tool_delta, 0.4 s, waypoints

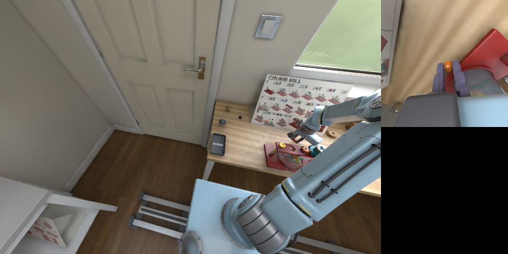R 579 607 369, 1 100 1, 53 0 -85, 14. Base. Camera 660, 0 80 60, 100 0 0

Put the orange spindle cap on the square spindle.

R493505409500500506486
